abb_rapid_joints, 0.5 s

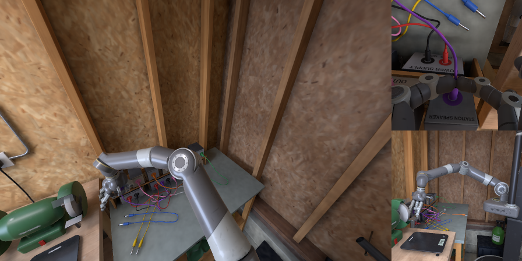R joints -19 60 56 70 -76 78 -68, 552 526 150, 13 10 -99, -51 86 2, 0, tips 0 -14 159, 30 95 176, 0 8 161, -30 94 176. Torso joints 751. Base. Camera 28 146 846, 86 -9 -49, -11 -99 0
MoveAbsJ [-18.8,59.9,55.5,70.1,-76.0,77.8,-67.9], vmax, fine, tool0;
g_MoveTo 0.0;
Set_thumb [0.0,-13.8,159.4];
Set_index [30.3,94.8,175.8];
Set_middle [0.0,8.3,160.7];
Set_ring [-30.3,93.8,176.0];
Set_torso [750.5];
Set_base [0.0,0.0,0.0];

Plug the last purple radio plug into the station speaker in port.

MoveAbsJ [-18.3,59.4,55.6,71.5,-76.1,76.7,-66.9], vmax, fine, tool0;
Set_thumb [0.0,-4.7,153.3];
Set_index [30.3,95.7,175.7];
Set_middle [0.0,-4.7,152.8];
Set_ring [-30.3,94.5,175.9];
Set_base [0.2,0.0,0.0];
